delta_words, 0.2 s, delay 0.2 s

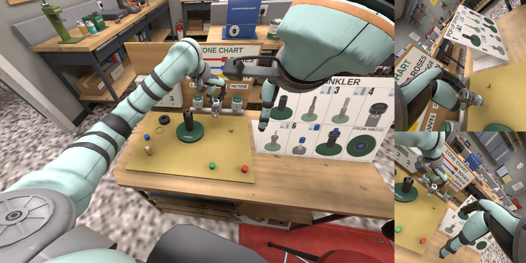R 130 206 228, 0 100 0, 34 0 94, 81, tips 13 -10 103, 18 89 104, 3 90 105. L 53 335 428, 1 100 0, -86 1 -50, 23, tips 13 -21 105, 18 -56 105, 3 -57 105. Camera 528, -4 76 64, 100 5 0

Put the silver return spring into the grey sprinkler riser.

R right 0 L left 79 up 45 away 1 tipaway 0 close 15t501489497i500507498m500504499
